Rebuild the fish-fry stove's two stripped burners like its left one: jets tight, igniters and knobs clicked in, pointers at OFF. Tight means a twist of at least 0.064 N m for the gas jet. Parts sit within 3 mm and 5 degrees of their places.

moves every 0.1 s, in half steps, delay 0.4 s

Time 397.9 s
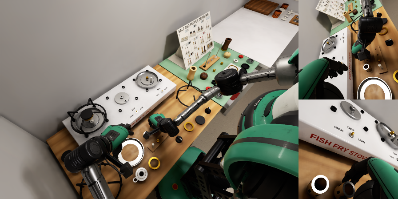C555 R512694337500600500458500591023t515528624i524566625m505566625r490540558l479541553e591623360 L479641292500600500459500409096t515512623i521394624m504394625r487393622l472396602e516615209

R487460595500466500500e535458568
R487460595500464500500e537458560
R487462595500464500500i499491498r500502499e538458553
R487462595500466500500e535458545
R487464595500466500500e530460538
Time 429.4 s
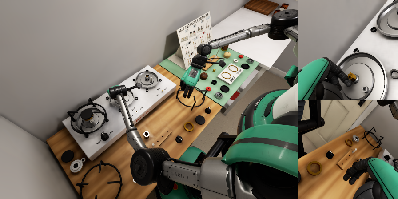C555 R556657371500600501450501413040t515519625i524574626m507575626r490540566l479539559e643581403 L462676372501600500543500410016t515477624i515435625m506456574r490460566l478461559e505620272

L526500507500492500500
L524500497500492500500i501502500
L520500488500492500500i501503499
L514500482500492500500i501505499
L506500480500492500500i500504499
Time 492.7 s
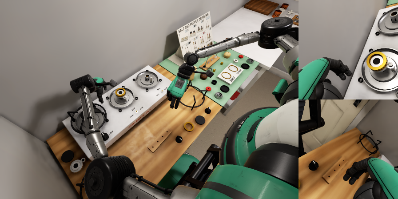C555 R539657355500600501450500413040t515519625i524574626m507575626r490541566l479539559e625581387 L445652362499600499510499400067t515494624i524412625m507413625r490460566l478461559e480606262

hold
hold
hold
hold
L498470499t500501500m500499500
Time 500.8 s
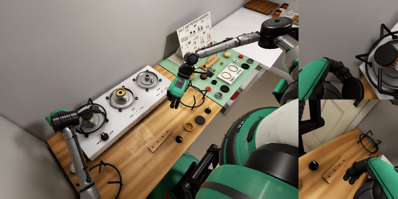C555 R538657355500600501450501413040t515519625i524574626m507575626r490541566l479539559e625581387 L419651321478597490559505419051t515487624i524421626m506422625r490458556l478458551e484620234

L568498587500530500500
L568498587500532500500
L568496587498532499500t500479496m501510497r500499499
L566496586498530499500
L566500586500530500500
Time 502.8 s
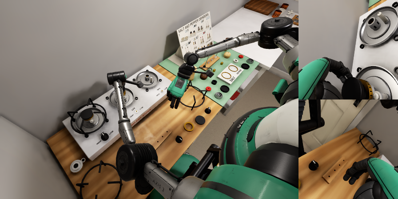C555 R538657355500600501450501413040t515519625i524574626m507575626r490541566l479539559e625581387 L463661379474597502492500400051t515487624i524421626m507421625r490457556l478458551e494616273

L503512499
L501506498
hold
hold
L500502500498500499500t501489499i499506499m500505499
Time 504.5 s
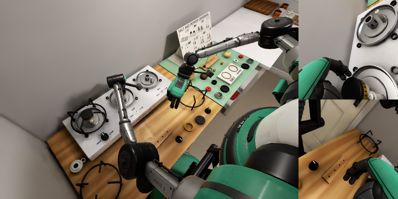C555 R538657355500600501450501413040t515519625i524574626m507575626r490541566l479539559e625581387 L463665379477597502492501400068t515495624i524412625m507412625r490458560l478460554e496616274

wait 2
L500480500r500501501
L500460500
L500452500
L501456498
L501474498
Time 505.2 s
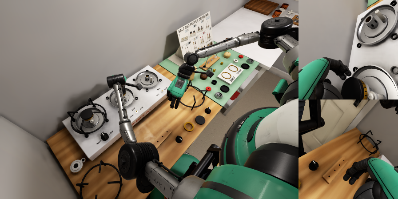C555 R538657355500600501450501413040t515519625i524574626m507575626r490541566l479539559e625581387 L463664379477597503492501400068t515495624i524412625m507412625r490459565l479460559e495616274

L500492500
hold
hold
hold
Le485488494
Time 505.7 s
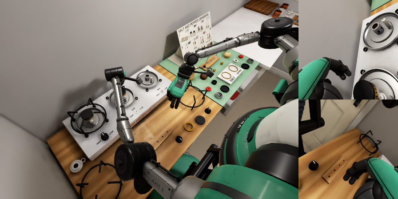C555 R538657355500600501450501413040t515519625i524574626m507575626r490541566l479539559e625581387 L463655379477597503492501400068t515495624i524412625m507412625r490460566l479460559e493614274

Le474478489
Le472474490
Le473472491
Le477472493
hold
hold
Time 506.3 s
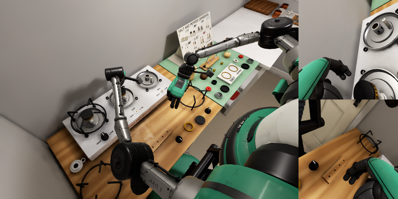C555 R538657355500600501450501413040t515519625i524574626m507575626r490541566l479539559e625581387 L463655379477597502492501400068t515495624i524412625m507412625r490460566l479460559e489610272

hold
L517488480501498498500t500495500i500504500m500504500
L535484458502498496500t500490500i500510500m500510500
L553500437503504495500t501497500i500501500m500502500e477524427
L565520426501510494500t501490500i499504500m499504500r500500498l500500499
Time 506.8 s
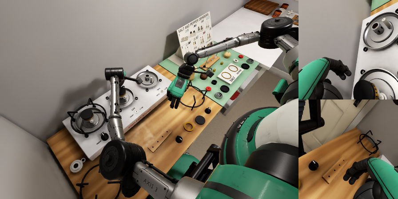C555 R538657355500600501450501413040t515519625i524574626m507575626r490541566l479539559e625581387 L463655379477597503492501400068t515495624i524412625m507412625r490460566l479460559e486607272

L572532422499516493500t500498500i500503500m500503500r500500501l500501501
L573536425499520493500t500496500m500505500r500500501
L575538429499524493500t500501500i500501500m500501500
L579538430498528495500t500491499i500504499m500504499r500499499l501499499
L582538432497534494500t500499500i500502500m500502500r500499500l501500500
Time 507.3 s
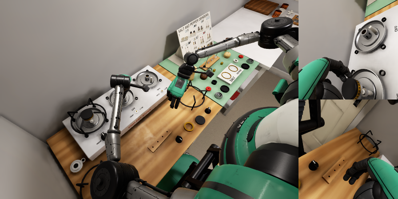C555 R538657355500600501450501413040t515519625i524574626m507575626r490541566l479539559e625581387 L474655367479598505489503401056t515488624i524417626m507417625r490460566l478460559e482612257

L583538435497538494500t500495500i500504500m500504500r500500499l500500499
L585538440497544496500t500504500i500499500m500500501r500500501l500500501
L587538444497550496500i500499500m500499500
L590538448497554496500t500503500
L592538453496560498500
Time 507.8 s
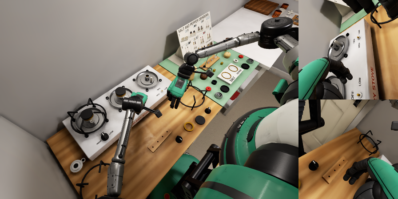C555 R538657355500600501450501413040t515519625i524574626m507575626r490541566l479539559e625581387 L497666346487599509463503407042t515481624i524423625m506423625r490459566l479461559e482618236

L594538458498566499500
L594536463500568500500l500500499
L593534465499568502500e510510537
L590532465499566502500e511512544
L576528471500558500500
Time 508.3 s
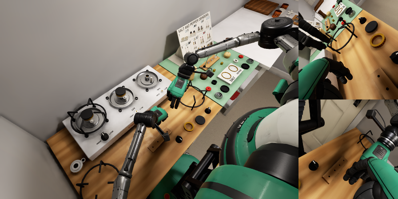C555 R538657355500600501450501413040t515519625i524574626m507575626r490541566l479539559e625581387 L521677332493599511423502436046t515484624i524422625m506422625r490459567l479461560e483619233

L558524478500544500500
L531512487500524500500
L509504496500508500500
hold
L500500500
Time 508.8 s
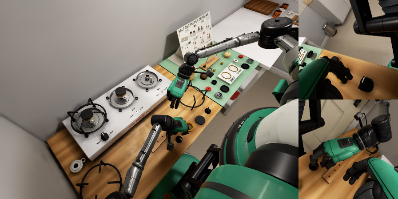C555 R538657355500600501450501413040t515519625i524574626m507575626r490541566l479539559e625581387 L544685323499599514401500490046t515484624i524422625m506422625r490459567l479461559e487623243

L500502500
L500516500
L500532500
L500540500500498500500
L498538499
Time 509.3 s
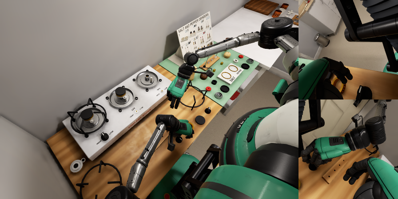C555 R538657355500600501450501413040t515519625i524574626m507575626r490541566l479539559e625581387 L546687322500599514400500497046t515484624i524422625m506422625r490459567l479461559e488623244

L500532500
L500524500
L500512500
hold
L500500500
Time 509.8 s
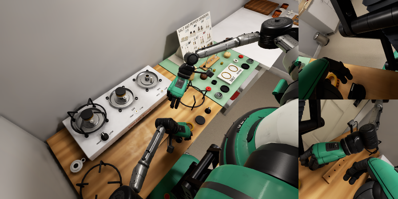C555 R538657355500600501450501413040t515519625i524574626m507575626r490541566l479539559e625581387 L546695322500599514400500496046t515484624i524422625m506422625r490459567l479461559e490626244

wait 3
Lt500495500i500505500m500505500
hold
Lt500495500m500505500
Lt500496500i500505500m500505500
Lt500496500i500505500m500505500
Lt500496500i500505500m500505500
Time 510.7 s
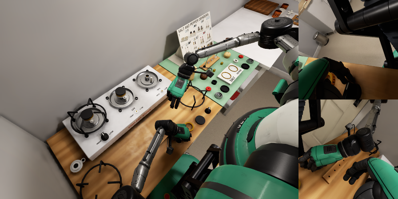C555 R538657355500600501450501413040t515519625i524574626m507575626r490541566l479539559e625581387 L546698323500599514400501496040t515481624i524425625m506426625r490459567l479461559e491627244

Lt500501500i500505500m500501500
Li500505500m500499500
Lt501488498i499505499m500506498r500500498l500500499
Lt502474493i499510497m499512496r500500497l500500497
Lt503465488i498514495m499516494l501500497
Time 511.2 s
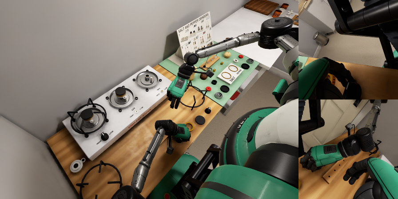C555 R538657355500600501450501413040t515519625i524574626m507575626r490541566l479539559e625581387 L546698323500599514400501496032t515477625i524430626m506431626r490459567l479461559e491627244

Lt502472491i498513496m499513495r500500497
Li498514496m500514495r500500497l501499498
Ll500500498
Lt502476493i498512497m500512496r500500497l500500498
Lt502477493l500500498
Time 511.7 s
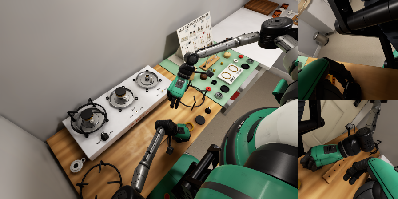C555 R538657355500600501450501413040t515519625i524574626m507575626r490541566l479539559e625581387 L546698323500599514400500496027t515474624i524432625m505432625r490460563l479461556e491627244

Lr499500497l500499498
Ll500499498
L500484500r500499497l500499498
L500456500
L499426502500502500500
L500404500
L498394499t502476493r499499499l500499499
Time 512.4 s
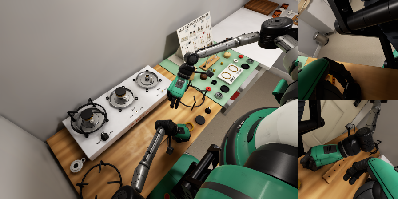C555 R538657355500600501450501413040t515519625i524574626m507575626r490541566l479539559e625581387 L546698323500599514400500496028t515475624i524432625m505432625r490460559l479460553e491627244

L493392501497500501500t502472491i498514496m500514495
L476398503496498500500t503469489i498516495m500515494r499498499e470460509
L450410510494496499500t503468488m500516494
L425434515490490497500
L404464516488486496500
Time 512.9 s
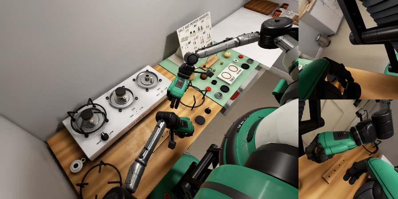C555 R538657355500600501450501413040t515519625i524574626m507575626r490541566l479539559e625581387 L546674322500599515400500497028t515475624i524432625m505432625r490458556l478459551e484619244

L400482520488472496500
L406492526488452496500
L423496528489438499500
L442498526491434500500
L453498525495432502500
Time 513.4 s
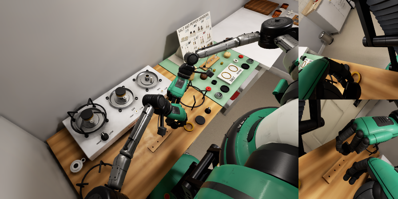C555 R538657355500600501450501413040t515519625i524574626m507575626r490541566l479539559e625581387 L530657325500600508401501490027t515474624i524432625m505432625r490457556l478458550e478612243

L460498525495430502500
L466498523496430503500
L472498524496432503500
L475500523496432503500
L476500524496432503500e501502503
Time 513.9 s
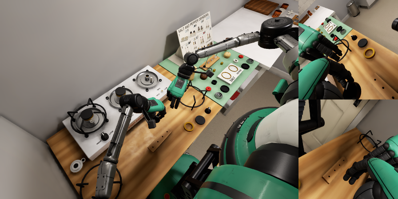C555 R538657355500600501450501413040t515519625i524574626m507575626r490541566l479539559e625581387 L509656332500600498425499434027t515474624i524432625m505432625r490457556l478458550e476609236

L477498522497432505500
L479498523497432505500
L481498524497430505500
L481498524496430507500
L484498523496432507500
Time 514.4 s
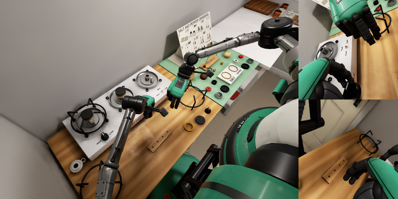C555 R538657355500600501450501413040t515519625i524574626m507575626r490541566l479539559e625581387 L501655338501600494480495402027t515474624i524432625m505432625r490457556l478458550e476609236

L485500524496432507500
L484502523495432509500t502469488i498517495
L485502521494432508500e526510567
L485504521495432509500
L484508523495432509500
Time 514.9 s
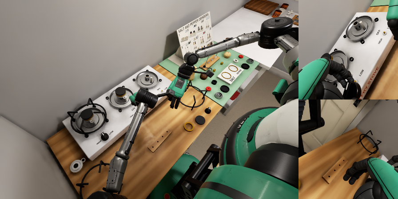C555 R538657355500600501450501413040t515519625i524574626m507575626r490541566l479539559e625581387 L496655345502600492544492411027t515474624i524432625m505433625r490457556l478458550e481615246

L485516524495432509500
L485520524495432509500
L486536522494432511500
L485558521494436511500
L490570515496452507500t504474490i498513496m500515494e550498555
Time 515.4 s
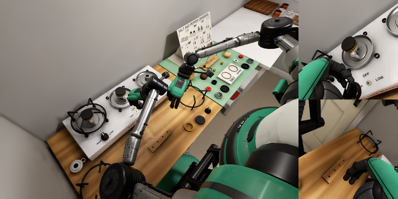C555 R538657355500600501450501413040t515519625i524574626m507575626r490541566l479539559e625581387 L491656350502599489586493450027t514474624i525432625m505433625r490457556l478458550e488617260

L496568507498474504500
L499548502m500517492
L501522498i498514496m500519492
Lt503478491i498512496m500517492
L501498498501500503500t502484495i498509498m499514494
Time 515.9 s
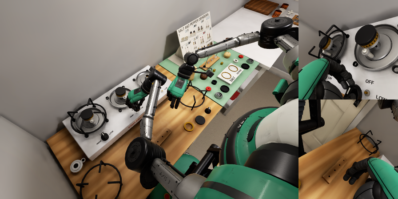C555 R538657355500600501450501413040t515519625i524574626m507575626r490541566l479539559e625581387 L487669355502599486600498506014t514465622i524438624m505435625r490457556l478458550e502618278

Lt502483494
L502500501500500500500m499514493
L502494501
L500482500
L498480499
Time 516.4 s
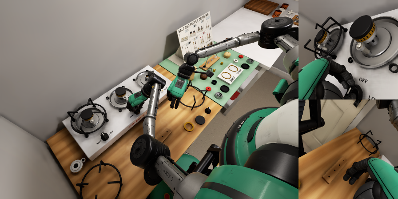C555 R538657355500600501450501413040t515519625i524574626m507575626r490541566l479539559e625581387 L487675355501599486599500510013t515466623i524439625m506436626r490457556l478458550e504619279

hold
L500498500
hold
hold
hold
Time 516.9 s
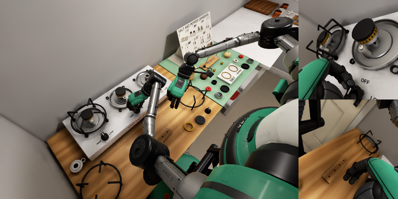C555 R538657355500600501450501413040t515519625i524574626m507575626r490541566l479539559e625581387 L487672356502599486599500510013t515466623i524439625m506436626r490457556l478458550e503618279

L497500496 B500499500
L493500492 B500496500
L490500488 B500493500
L489498487 B500491500
L488498485 B501489500
L485500481 B501487499
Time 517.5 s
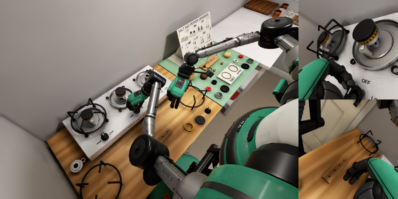C555 R539657355500600501450501413040t515519625i524574626m507575626r490541566l479539559e626581387 L486672355502599486599500510013t515466623i524439625m506436626r490457556l478458550e503619279

L480500478t503482494i499507498m499514493 B500486499
L478500477 B500486500
L481498476 B501485500
L479500476 B501484499
L478500477 B500485499
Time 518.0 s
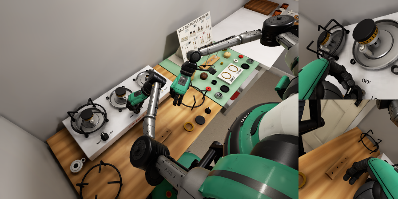C555 R543657360500600501450501413040t515519625i524574626m507575626r490541566l479539559e630581392 L486672355502599486599500510013t515466623i524439625m506436626r490457556l478458550e504620279

L480500478e481498479 B500486500
L482498477 B501486500
L483498480 B501487500
L484500483498498499500 B500489500
L488500485 B500491499
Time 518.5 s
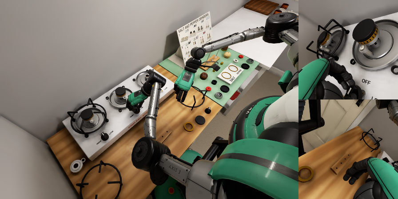C555 R549657366500600501450500413040t515519625i524574626m507575626r490541566l479539559e636581398 L486672355501599486599500510013t515466623i524439625m505436626r490457556l478458550e505621278

L490500488500500500500 B500493499
L493500492 B500495500
hold
hold
L498500499500498500500
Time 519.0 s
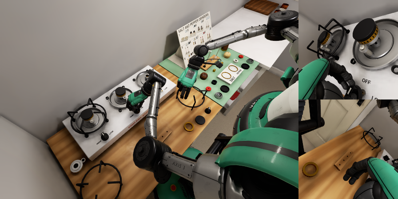C555 R553657370500600501450500413040t515519625i524574626m507575626r490541566l479539559e640581402 L487672356502599486599500510013t515466623i524439625m505436626r490457556l478458550e506621279

L497502501499490497500
L496502503499480493500
L495504506497470489500
L492504507496464487500t501483493i499507497m500515492
L493504505497470489500
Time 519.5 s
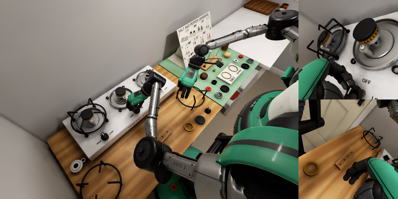C555 R553657370500600501450501413040t515519625i524574626m507575626r490541566l479539559e640581402 L486673355503599486599499514013t515466623i524439625m505436626r490457556l478458550e507621280

L495504502497478492500t501483494
L497502501497488496500i499506498
L500498500m500514493
hold
hold
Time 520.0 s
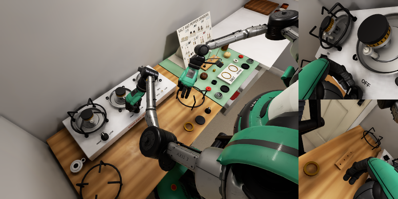C555 R553657371500600501450501413040t515519625i524574626m507575626r490541566l479539559e640581402 L485674357517597485591490539014t515467623i524440624m506436626r490457556l478458550e511619288

L498508499501498498500
L496514500499496497500
L497516501499498497500
L500516500
L501518498
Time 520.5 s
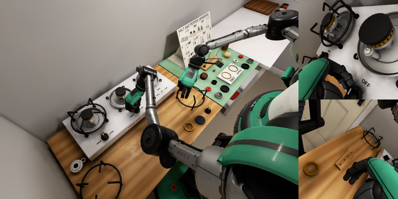C555 R553657371500600501450501413040t515519625i524574626m507575626r490541566l479539559e640581402 L485675356518597485590490542014t515467623i524440624m506436626r490457556l478458550e512618289

L500518500
L501524498t503479492i499506498m499516492
L499528497t503476490i498508498m499517491
L499530497t504473488i498512496m500516493
L500528496m500516493
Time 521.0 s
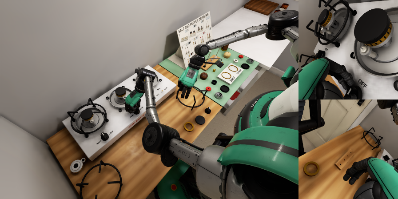C555 R553657370500600501450501413040t515519625i524574626m507575626r490541566l479539559e640581402 L485678357519597485590489542014t514467623i524440624m506436625r490457556l478458550e513618291

L500520496i498511495
L500512496
L500502496
L500494496
hold
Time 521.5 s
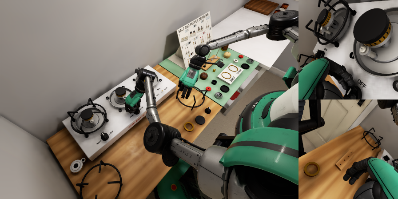C555 R554657370500600501450501413040t515519625i524574626m507575626r490541566l479539559e640581402 L485678357519597486590488542013t514467623i524441624m506436625r490457556l478458550e513618291

L501494498
hold
hold
Lt503480492i499509497m500513494
L499496497t501493498i500503499m500505498
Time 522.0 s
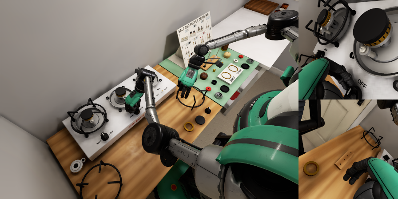C555 R553657371500600501450501413040t515519625i524574626m507575626r490541566l479539559e640581402 L485678357520597485590488542013t514466623i523440624m506436626r490457556l478458550e513619290

Lt500501500i500499500m500499500
Li499498500m499498500
Lt499501500i499498500m500497500
Lt499502500i500497500m500497500
Lt499506500i500494500m500495500r500501501l500501501
Lt500513501i501488501m500491500r500501502l501503503
Lt500515501i500488501m500490500r500502506l500501504
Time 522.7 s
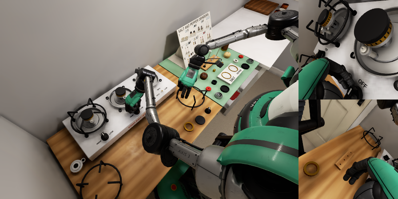C555 R553657371500600501450501413040t515519625i524574626m507575626r490541566l479539559e640581402 L485677357519597485590489542017t515469623i523439624m506435626r490457556l478458550e513619290

Lt501510501i500491501r500501504l501502504
Li500495500m500497499r501503504l501501505
Lr500501505l501501504
L502492501l500500503
L502472501l500500502
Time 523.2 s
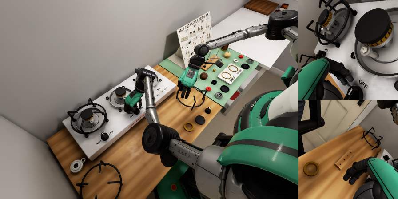C555 R553657370500600501450501413040t515519625i524574626m507575626r490541566l479539559e640581402 L485677357519597485590489542042t514482624i524426625m506424626r490459560l478460554e513619290

L501456498
L499454497r500500501
L498464499
L500482500
hold
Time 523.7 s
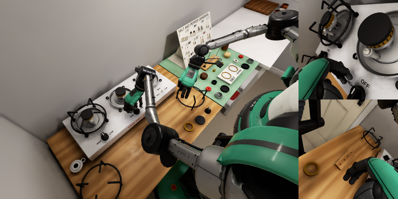C555 R553657371500600501450501413040t515519625i524574626m507575626r490541566l479539559e640581402 L485672357519597485590489542047t515484625i524423625m506423625r490460565l478461559e511618290

hold
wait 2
Le491490500
Le482482500
Le478478500
Le478478500
